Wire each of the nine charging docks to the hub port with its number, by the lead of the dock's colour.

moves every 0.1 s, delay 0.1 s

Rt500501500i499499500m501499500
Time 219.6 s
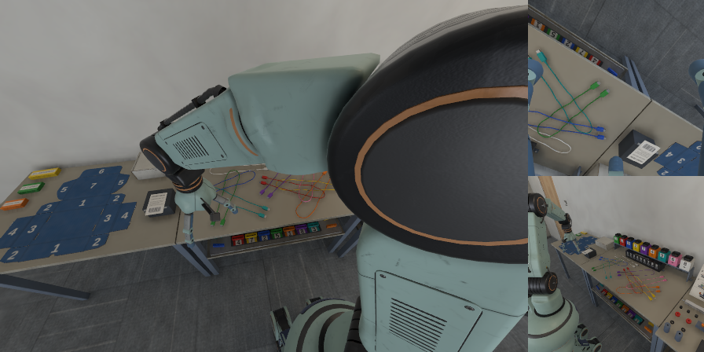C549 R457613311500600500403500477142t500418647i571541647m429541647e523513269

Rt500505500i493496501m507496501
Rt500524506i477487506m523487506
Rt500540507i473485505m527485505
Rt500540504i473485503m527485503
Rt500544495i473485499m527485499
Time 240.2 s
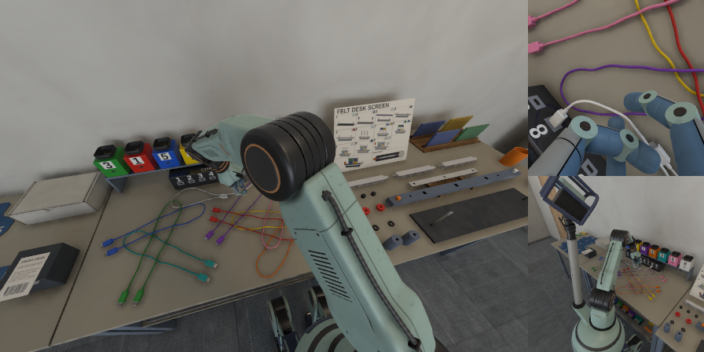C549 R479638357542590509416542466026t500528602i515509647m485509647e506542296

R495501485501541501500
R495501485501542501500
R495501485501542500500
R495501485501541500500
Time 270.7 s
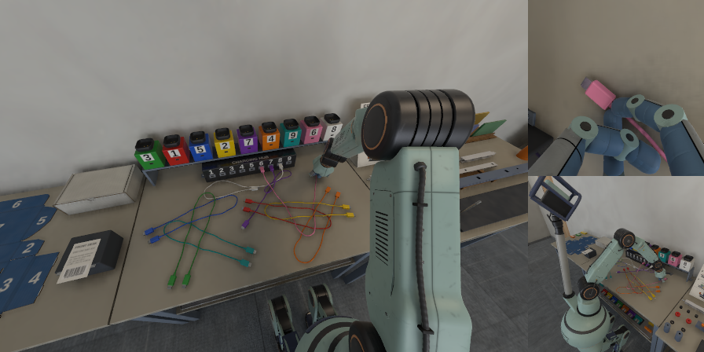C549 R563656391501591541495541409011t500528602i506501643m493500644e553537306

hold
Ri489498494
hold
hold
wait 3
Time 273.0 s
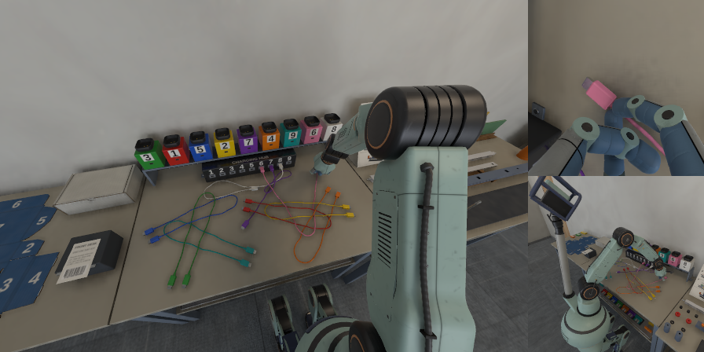C549 R563650392501591540497540409011t500528602i505502644m493501644e552534303

R502447505497483499500
R501450507497483499500
R499462516497485499500
R497477525498489500500
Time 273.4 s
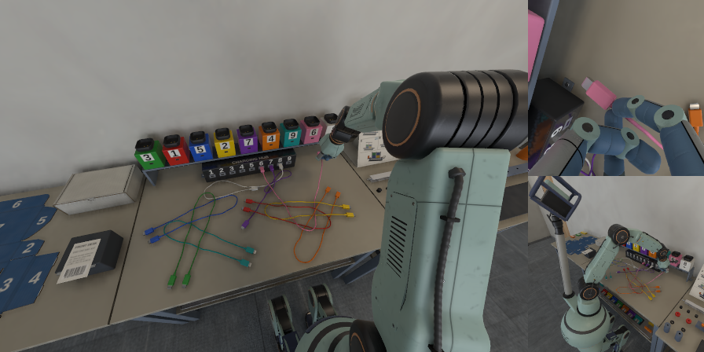C549 R563628393494593536519536409011t500528602i505502644m493501644e554528296

R496493527499494500500
R496502522500497500500
R496503513
hold
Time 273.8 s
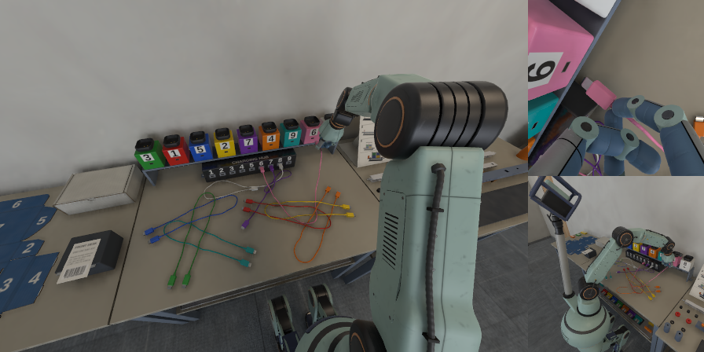C549 R562623403490594533530534411011t500528602i505502644m493501644e555533303

hold
hold
hold
hold
R499500503499500499500
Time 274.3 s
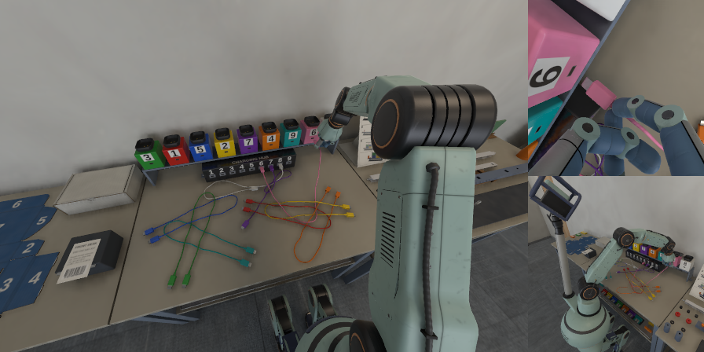C549 R561623404490594533530535411011t500528602i505502644m493501644e555534303

R498500507498499499500
R497500509498499499500
R497500508499499499500
R497500506
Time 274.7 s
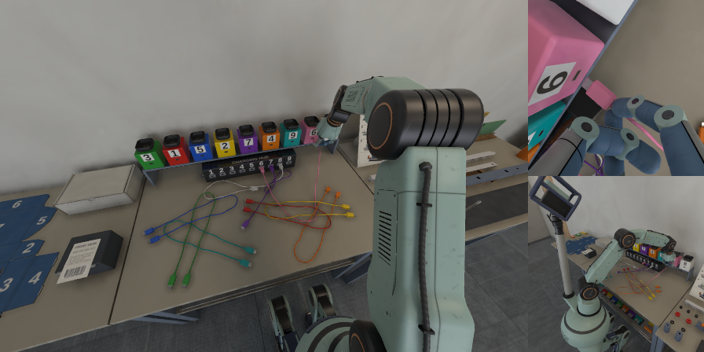C549 R561623407491595531531532411011t500528602i505502644m493501644e554537306

R498500505
R499499504
R499500504
R499499505
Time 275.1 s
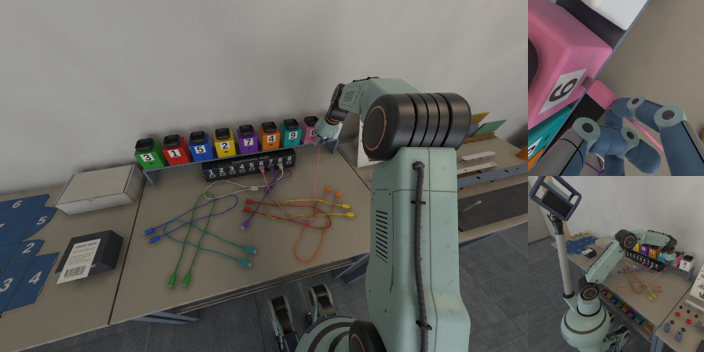C549 R560623409491595531532532411011t500528602i505502644m493501644e554539307

R499499506
R498500507
R498500507
R498499508
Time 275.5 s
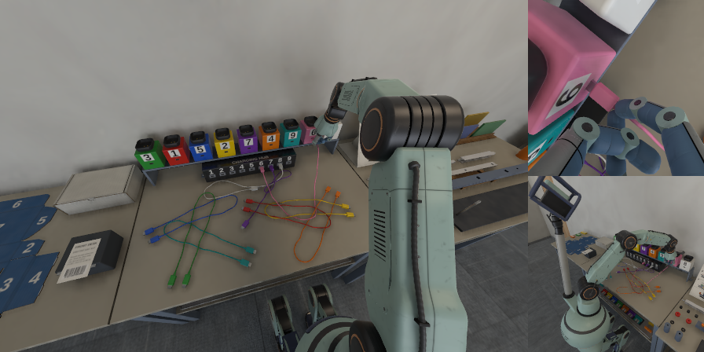C549 R559623411491595530532532411014t500528602i505506645m493505645e554540309

R498499508
R498500509i489491492m510493494
R497500509
R497500510i490488492m510491493
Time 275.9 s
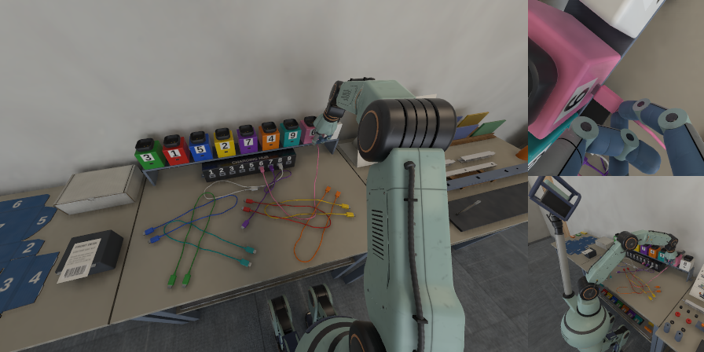C549 R559622413492595530532531410018t500528602i505509645m493509646e554542311

R497500511501500500500m510489493
Ri490487492m511490494
hold
R498501506
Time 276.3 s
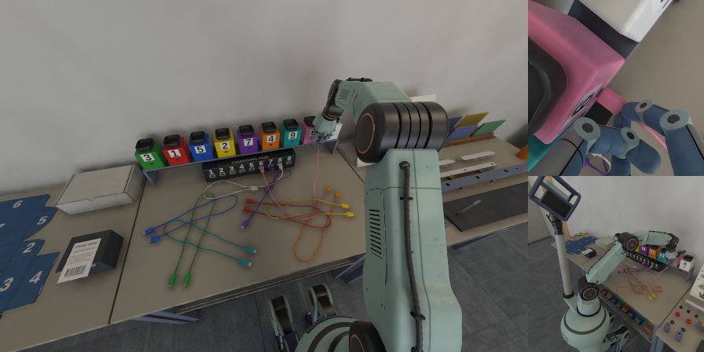C548 R559622414492595530532531410020t500528602i505512646m493511646e554544312

hold
hold
hold
R500501500
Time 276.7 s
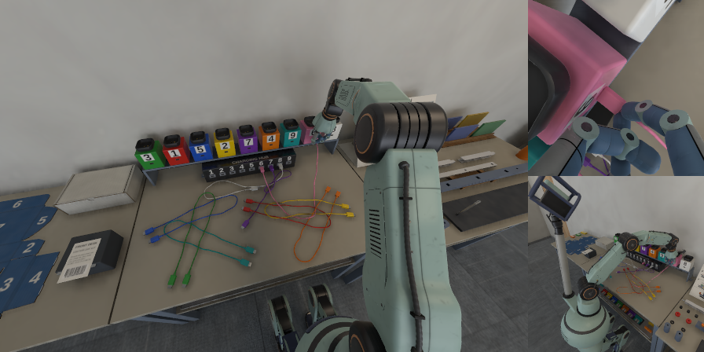C548 R558622415492595529532531410021t500528602i505512646m493511647e554544312

R501502495
R501502496
hold
hold
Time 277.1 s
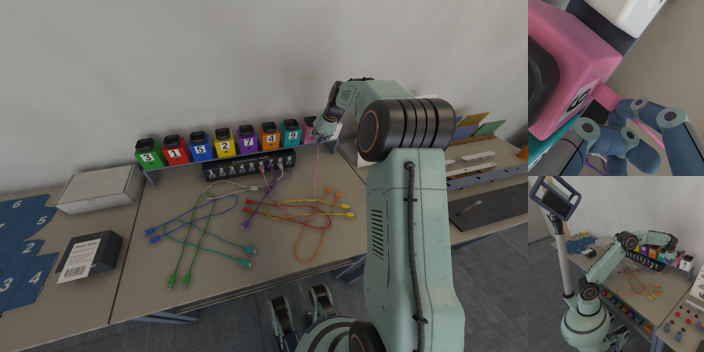C549 R559622412492595530532531410014t500528602i506506645m493505646e554542310

hold
Ri511506499m489506499
hold
Ri511506499m489506499
Ri507503501m494503501
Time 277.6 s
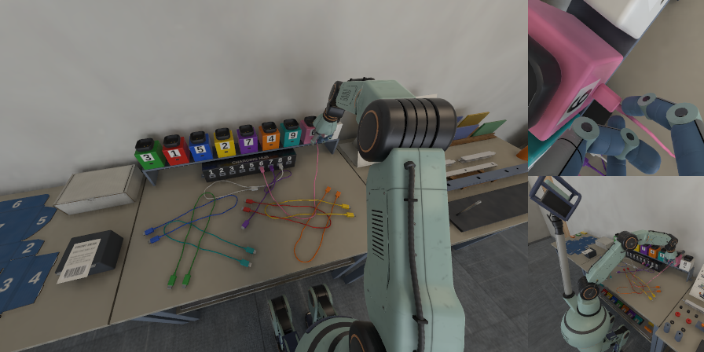C549 R559622413492595531532532411025t500528602i513510644m486509644e554542310

Ri501500503m500500502
Ri499498503
Rm503498501
Ri498498500
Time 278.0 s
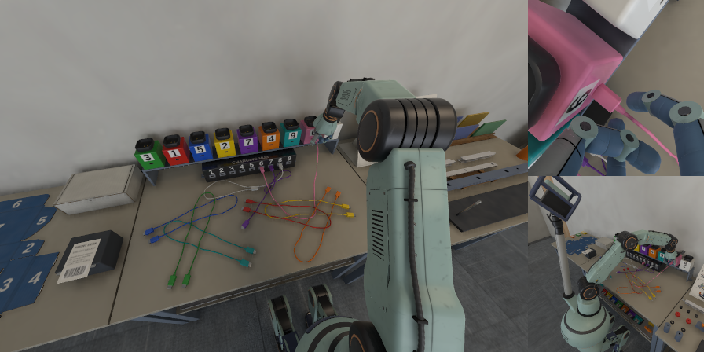C549 R559623413492595531532532411029t500528602i517510646m483510646e554542310

hold
Ri499499500
hold
hold
R491487495494498498500
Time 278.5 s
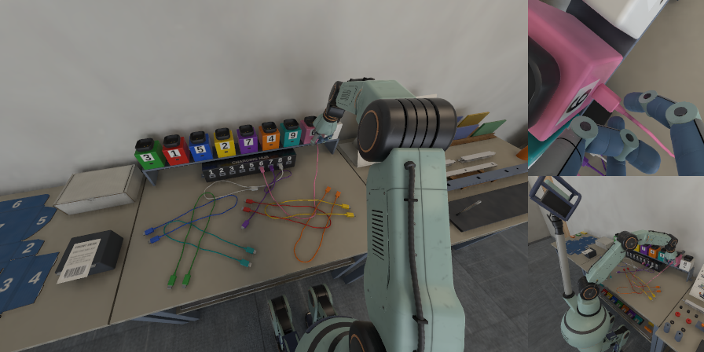C549 R559623413492595531532532411026t500528602i515509646m485509646e554542310

R481476488489494496500
R472482484490482495500
R468495483492469495500
R469502484494463496500
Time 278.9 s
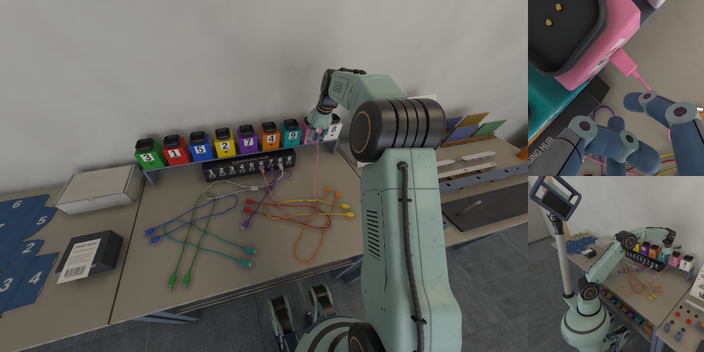C549 R550616407493598517550518416026t500528602i515509646m485509646e551542310

R471504485496461497500
R472504486497460498500
R474504486498459499500
R476504486499459499500
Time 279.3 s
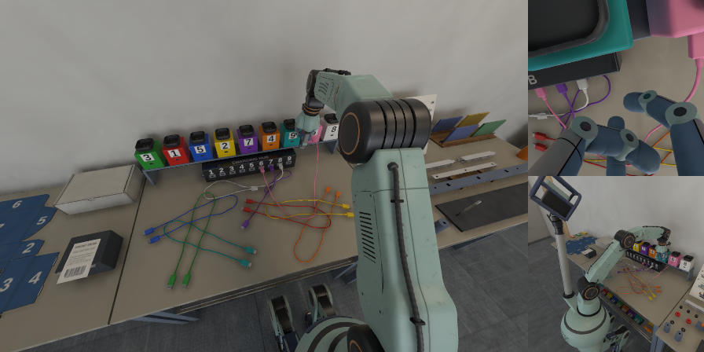C549 R537618400491599507590511457026t500528602i515509646m485509646e546542310

R477504487499459500500
R478504487499459500500
R479503488500459500500
R481503488500460501500
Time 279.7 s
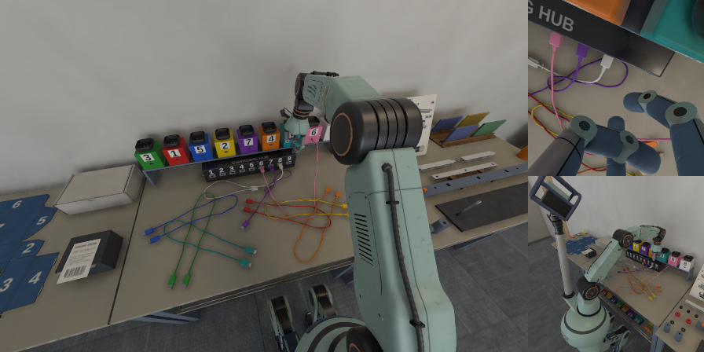C549 R527619394490599500598510517026t500528602i515509646m485509646e542542310

R480503488499459501500
R481503489499459501500
R481503489499459501500
R482503489498459501500
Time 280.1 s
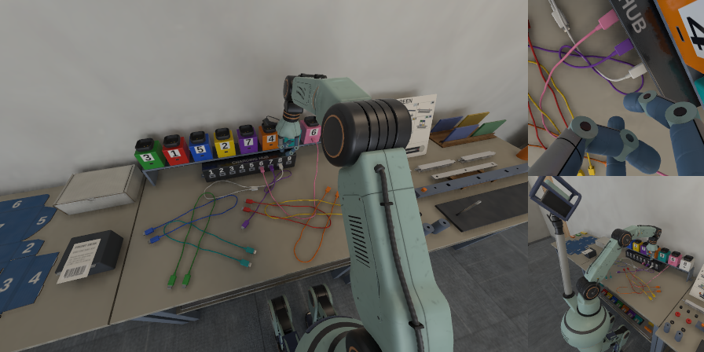C549 R519621389491599493570511571026t500528602i515509646m485509646e538542309

R482503490498459501500
R482504490497460500500
R481504490497460500500
R480505490497459500500
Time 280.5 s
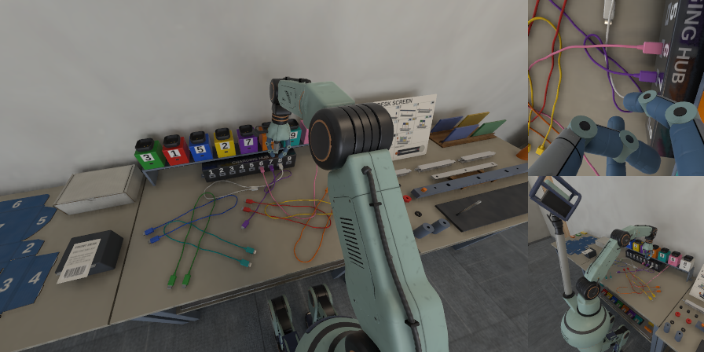C549 R511622384497599486516515598026t500528602i515509646m485509646e533544310

R481505490497459500500
R481506490497459499500
R480507490497459498500
R479508490496460498500
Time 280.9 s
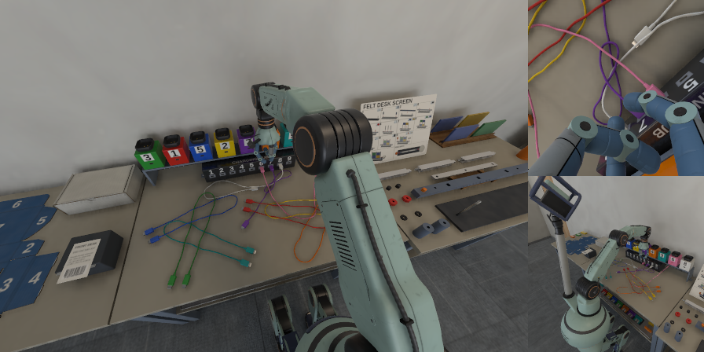C549 R503624380508598483457519588026t500528602i515509646m485509646e527547310

R478509490496460497500
R478511490497460496500
R477513489498460496500
R476515488498460495500
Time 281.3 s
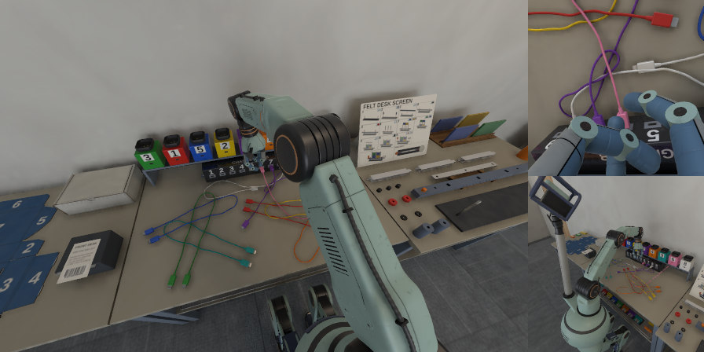C549 R493629376523597487415526546026t500528602i515509646m485509646e519549309

R476518488499462494500
R475522488499466494500
R476526488500471493500
R481530490501483493500
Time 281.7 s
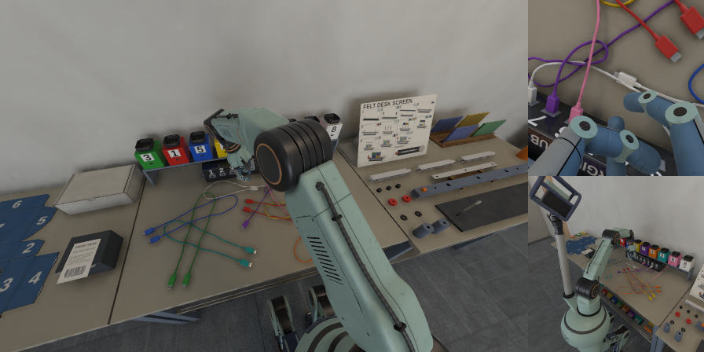C549 R483637371534594501406535496026t500528602i515509646m485509646e510549305

R488528494501494495500
R495518497
hold
R500500500500501500500
